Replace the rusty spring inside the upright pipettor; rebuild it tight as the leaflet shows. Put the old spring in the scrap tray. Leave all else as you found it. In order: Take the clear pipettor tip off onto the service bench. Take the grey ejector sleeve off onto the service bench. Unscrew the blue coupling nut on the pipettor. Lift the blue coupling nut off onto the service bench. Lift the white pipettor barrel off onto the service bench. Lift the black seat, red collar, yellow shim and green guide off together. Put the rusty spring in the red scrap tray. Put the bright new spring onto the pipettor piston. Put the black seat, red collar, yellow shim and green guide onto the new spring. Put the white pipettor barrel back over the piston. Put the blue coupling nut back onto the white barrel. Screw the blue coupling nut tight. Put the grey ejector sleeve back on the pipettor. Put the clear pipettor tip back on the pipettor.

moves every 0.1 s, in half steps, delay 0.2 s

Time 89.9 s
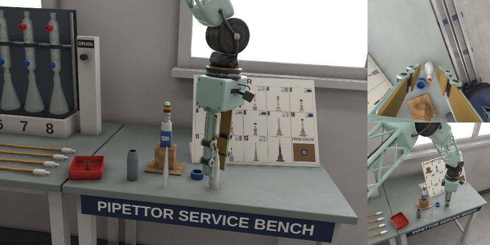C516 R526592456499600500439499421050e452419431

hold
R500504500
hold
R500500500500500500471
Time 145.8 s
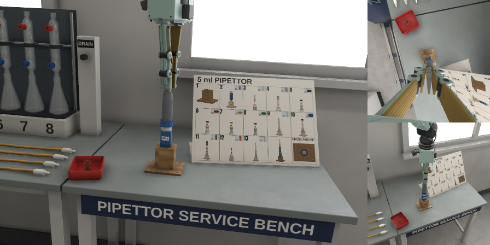C516 R492539483500600500543500590015e413377440

R500500500
hold
hold
R496498502500500500540
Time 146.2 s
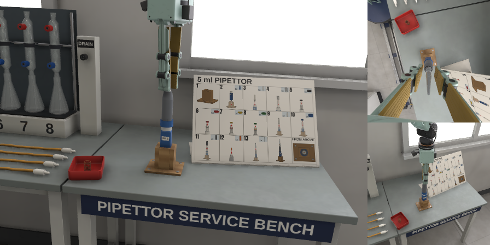C516 R491539483500600500543500590042e413377440

R480490509500500500540
R462478519500500500539
R442466527
R431460532
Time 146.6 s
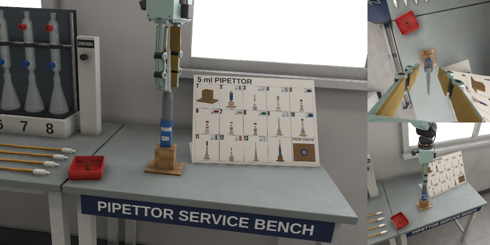C516 R489538484500600500543500590072e410374441

R424454535
R424454537
R426458536
R431462532
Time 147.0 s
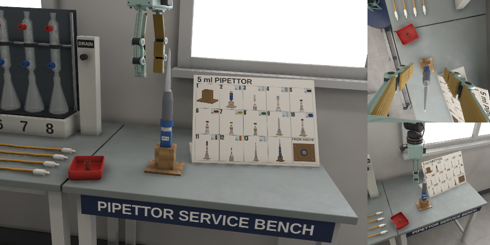C516 R473528491502600500543499590090e396365442

R447470523
R467480514
R488492507
hold
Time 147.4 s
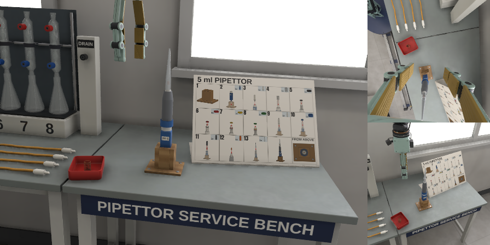C516 R460521497502600500543499590090e387360443

hold
hold
hold
hold
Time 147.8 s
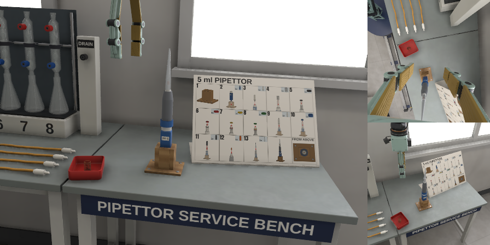C516 R459520498501600500543500590090e387360443

hold
hold
hold
hold
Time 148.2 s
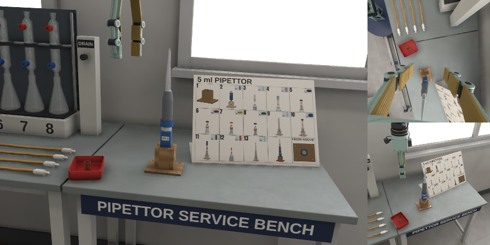C516 R459520498500600500543500590090e387360443

hold
hold
hold
hold
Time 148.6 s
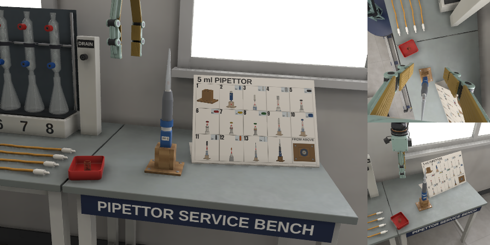C516 R459520498500600500543500590090e387360443

done
